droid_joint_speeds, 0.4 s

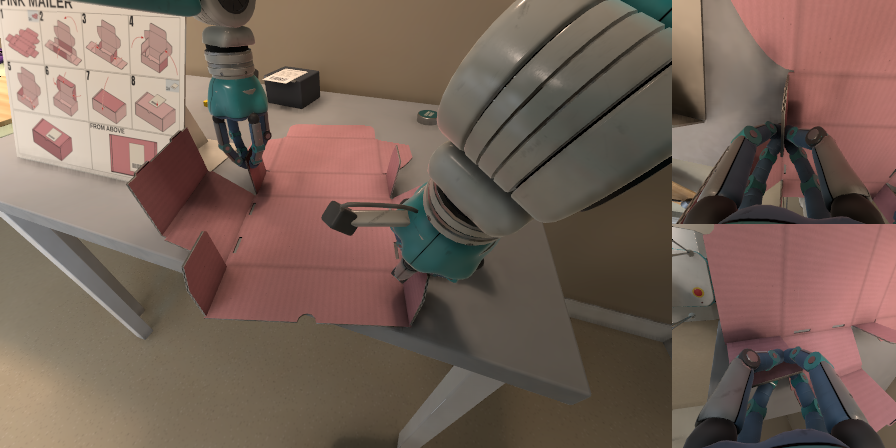R joints 89 26 -111 120 -134 69 -10, 360 -79 858, 40 1 -91, 67 -68 29, 3, tips 0 -8 122, 7 0 123, 0 9 123, -8 0 122. L joints 70 25 -71 53 -101 82 -3, 554 163 862, -7 1 -100, 73 -68 -6, 2, tips 0 7 123, 8 0 122, 0 -9 123, -7 0 123. Torso joints 499. Base. Head 2 44. Camera 158 3 1097, 72 3 -69, 4 -100 0

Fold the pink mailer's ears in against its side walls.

[0.07, 0.13, 0.11, -0.36, 0.86, -0.45, -0.79, 1.00, 0.000, 0.000, 0.000, 0.000, 0.000, 0.000, 0.000, 0.000, 0.000, 0.000, 0.000, 0.000, -0.13, 0.39, -0.12, 1.00, -0.49, -0.32, 0.71, 1.00, 0.000, 0.000, 0.000, 0.000, 0.000, 0.000, 0.000, 0.000, 0.000, 0.000, 0.000, 0.000, -0.001, 0.000, 0.000, 0.000, 0.00, 0.00]
